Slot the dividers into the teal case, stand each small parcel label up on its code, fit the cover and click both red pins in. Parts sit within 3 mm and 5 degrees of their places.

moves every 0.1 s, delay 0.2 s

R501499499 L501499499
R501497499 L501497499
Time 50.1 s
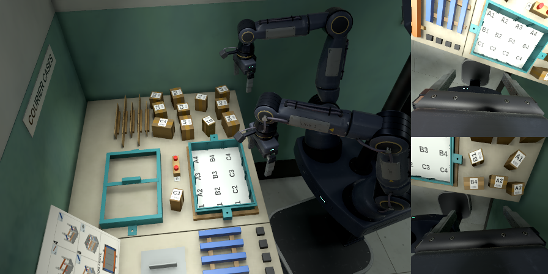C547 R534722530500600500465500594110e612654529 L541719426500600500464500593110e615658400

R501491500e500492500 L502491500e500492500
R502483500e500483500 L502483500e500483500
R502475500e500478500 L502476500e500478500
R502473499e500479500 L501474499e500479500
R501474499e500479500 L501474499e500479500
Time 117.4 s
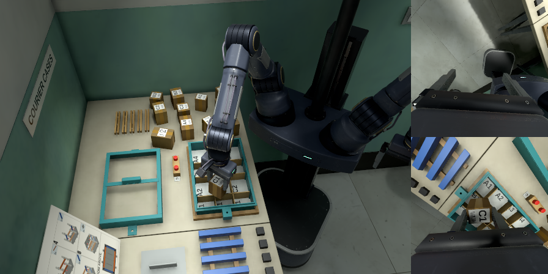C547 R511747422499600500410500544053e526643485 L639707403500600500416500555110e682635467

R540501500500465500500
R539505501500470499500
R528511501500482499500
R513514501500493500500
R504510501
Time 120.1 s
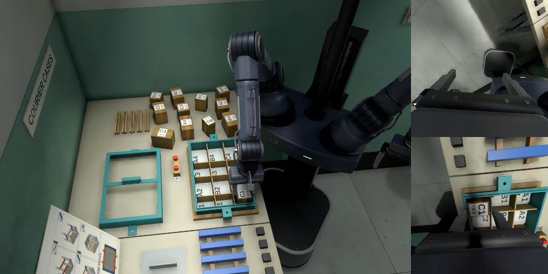C547 R530758425500600499401500489058e528644481 L639707403500600500416500555110e682635467

R469496553
R468498555500499500500
R467498556500499500500
R467499556500499500500
R468499555
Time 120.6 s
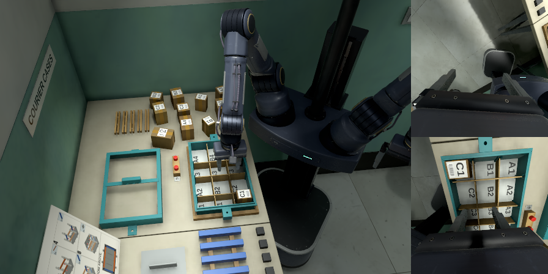C547 R514754451500600499401500487072e522637503 L639707403500600500416500555110e682635467

R467499557501499500500
R468498556501498500500
R468498555
R467499557
R468499555500499500500
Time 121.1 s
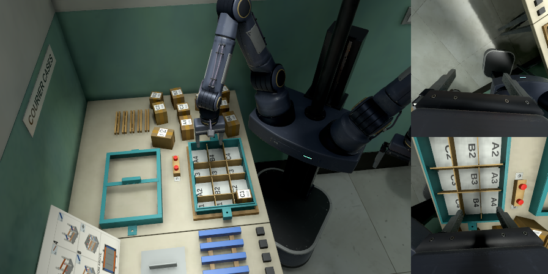C547 R497754480500600499401500485078e521634523 L639707403500600500416500555110e682635467

R468498555
R467499555501499501500
R470502550501499501500
R477506540
R486511525
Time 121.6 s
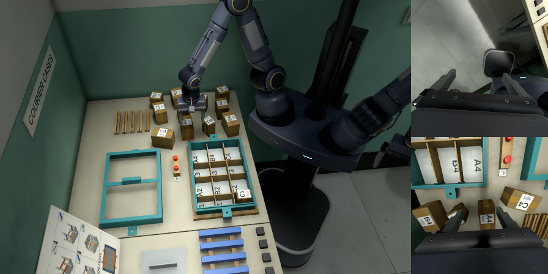C547 R480754509500600500401500484078e522634532 L639707403500600500416500555110e682635467

R494513512
R498510503
hold
hold
hold
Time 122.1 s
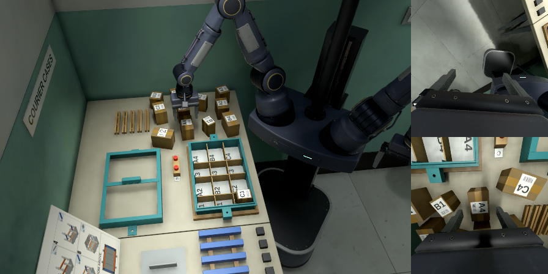C547 R476759516500600500401500483078e518636531 L639707403500600500416500555110e682635467

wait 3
R501500500
hold
hold
R501499500
R501501500
R501509500
R501519500
R501523500
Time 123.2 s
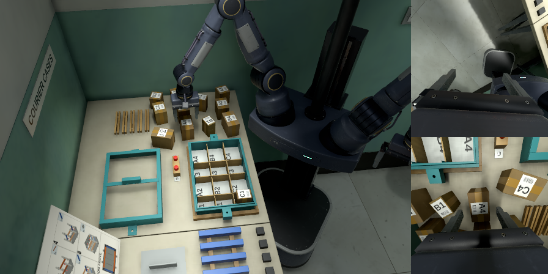C547 R476761515500600500401500483078e516637531 L639707403500600500416500555110e682635467

R501520501
R501512501
hold
hold
R501499501500499500473
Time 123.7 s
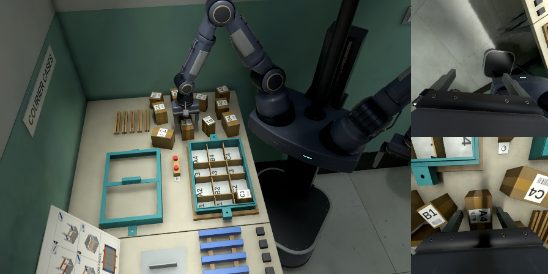C547 R476769515500600500401500483078e510641528 L639707403500600500416500555110e682635467

hold
R500499500
R500499500
hold
R501499501500500500496
hold
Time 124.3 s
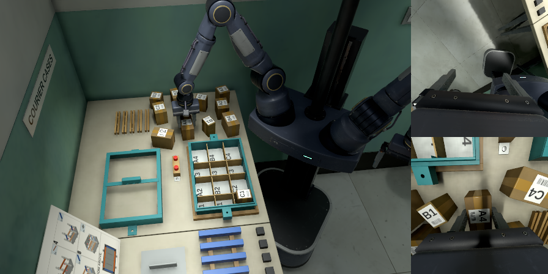C547 R476769515500600500402500483053e510641528 L639707403500600500416500555110e682635467

hold
R500491500
R501481499
R503467493
R507458484
R513461468500501500500
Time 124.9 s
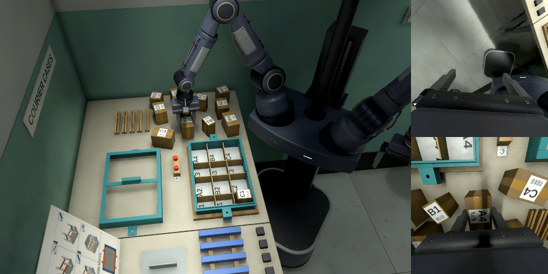C547 R476761514500600500402500483053e516637530 L639707403500600500416500555110e682635467

R518472454500503500500
R522485444500503500500
R523494442500503500500
R521499447499503500500
R518501455
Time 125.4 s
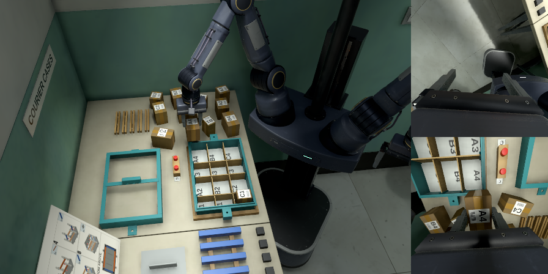C547 R485749490500600501401500486053e523633529 L639707403500600500416500555110e682635467

R511506471499501500500
R505510488
R502508497
R501503500
hold
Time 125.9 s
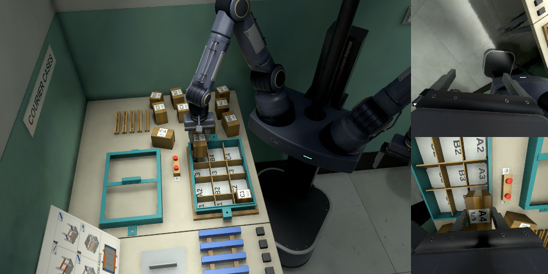C547 R491752476500600500401500488053e519635521 L639707403500600500416500555110e682635467

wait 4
R500499502
hold
hold
hold
R501509501501500499500
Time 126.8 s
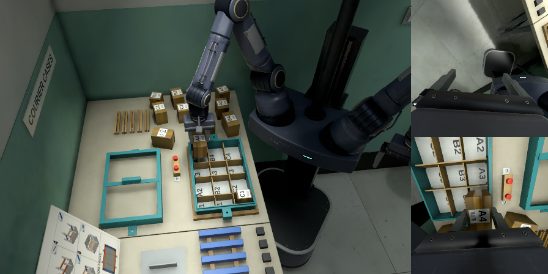C547 R490752477500600500401500489053e519635521 L639707403500600500416500555110e682635467

R501520501
R500529501501499499500
R500532501
R500525501
R501516501500500501510
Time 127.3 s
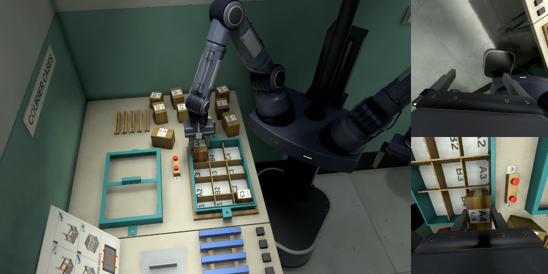C547 R490764477501600501401502488053e513640513 L639707403500600500416500555110e682635467

R501506501500500501505
hold
hold
hold
hold
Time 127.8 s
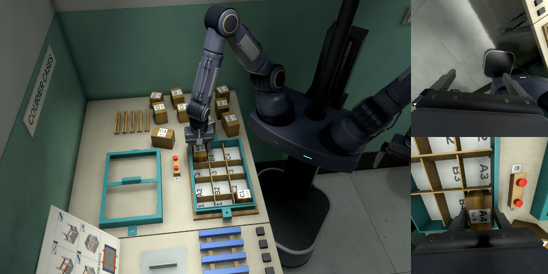C547 R490768477500600501401501488058e511642510 L639707403500600500416500555110e682635467

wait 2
R500492501
R500483501
R499473505
R497469513
R492476530499499500500
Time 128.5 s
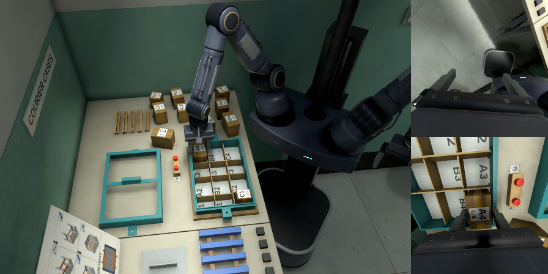C547 R490763477501600501401501487058e514639515 L639707403500600500416500555110e682635467

R487487545499498500520
R484494555500497500500
R481496559500497500500
R481496561500497500500
R482496560500497500500
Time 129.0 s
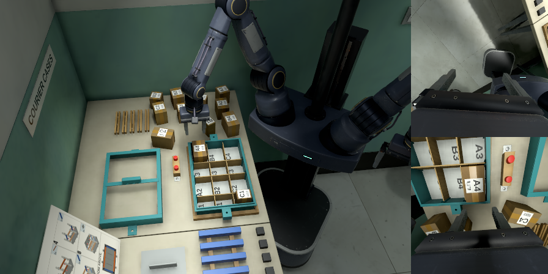C547 R484754497500600500401500484063e521634530 L639707403500600500416500555110e682635467

R482496561500497500500
R482497559500497501500
R484500553500497501500
R488504542
R493510525
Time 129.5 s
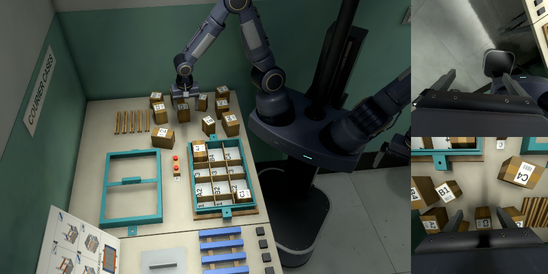C547 R474753529500600499402500480078e523634536 L639707403500600500416500555110e682635467

R496513511
R499510503
hold
R501500500
hold
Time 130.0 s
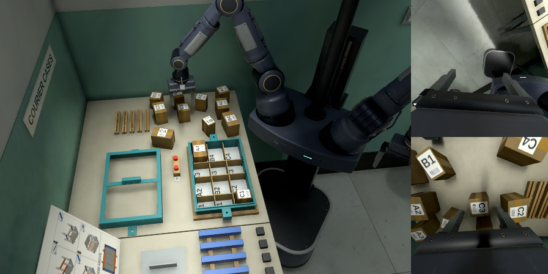C547 R471757538500600500402500479078e518636536 L639707403500600500416500555110e682635467

hold
hold
hold
R501500499
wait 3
R501504500
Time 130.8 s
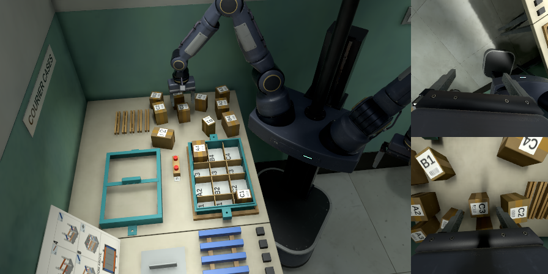C547 R471758538500600500402500479078e518636536 L639707403500600500416500555110e682635467

R501510500500499500500
R501517500
R501520500
R501517501
R501512501
hold
